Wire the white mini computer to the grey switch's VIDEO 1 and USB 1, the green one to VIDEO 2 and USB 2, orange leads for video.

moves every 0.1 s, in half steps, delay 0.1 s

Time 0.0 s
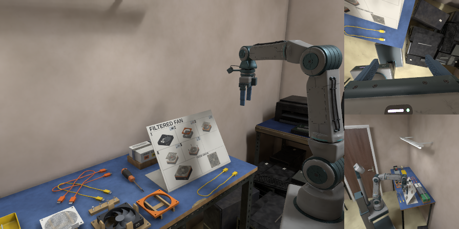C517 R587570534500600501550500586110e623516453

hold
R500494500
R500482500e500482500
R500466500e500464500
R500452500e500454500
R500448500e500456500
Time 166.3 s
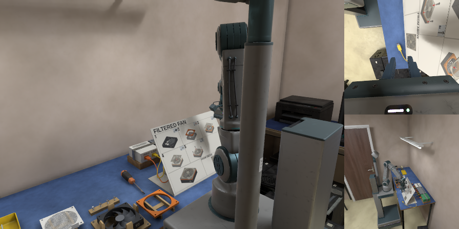C517 R560608512501600501431500572028e545498442

R511600488499470502500
R511588488499478502500
R509564491500488500500e518518547
R503542495e524512529
R502518497
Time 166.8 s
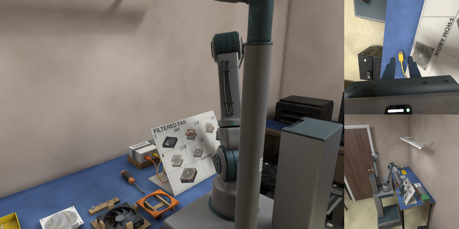C517 R563633509500600500416500554028e547504460

hold
hold
hold
hold
R512522518507500497500e512510521
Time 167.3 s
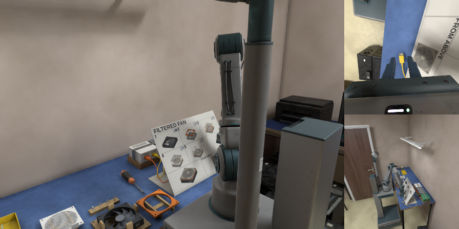C517 R563635509500600500416500554028e548505460

R524546532513500492500e523522541
R527564534517500490500e526530553
R517566527517500490500e521532554
R510556514e518530547
R504542505504500498500e515524535
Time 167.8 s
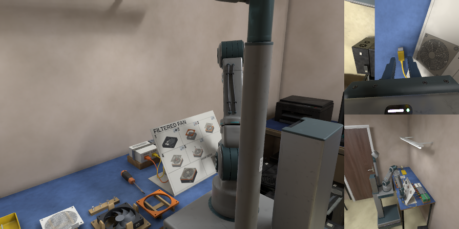C517 R568649516507599512416500554028e553512473

R502526501e511514520
R498512499
hold
R498504499500500500497
hold
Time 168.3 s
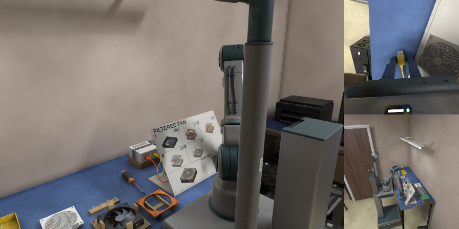C517 R568652516508599512416500554025e555514475

R498504499500500500475
hold
hold
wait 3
R500474500499506502500
R502440501500514500500
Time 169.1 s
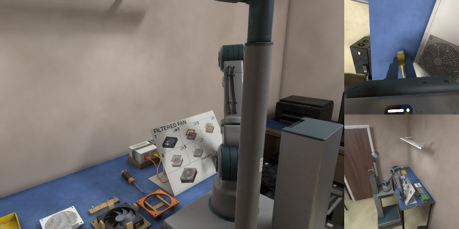C517 R568651516508599512417500555015e554513474

R506410502500538500500
R509398504498562499500
R516394509498580499500
R519394511498588499500
R520396514500590500500
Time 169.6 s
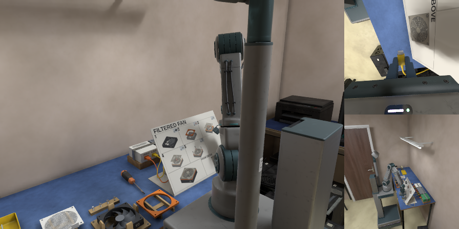C517 R570628517512599507452500588015e548504459

R518398523500586500500
R518406540498570499500
R517416559498554499500
R513436578500538500500
R511452591500526500500
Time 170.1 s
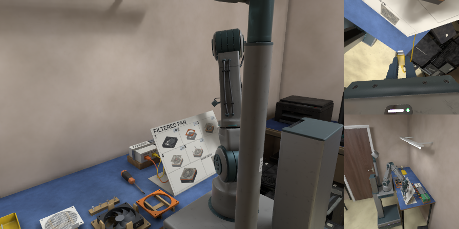C517 R575603527514599498514500599015e545502454

R510466600500524500500
R506476605500524500500
R498484606500526500500
R491492606502528501500
R480504604502530501500
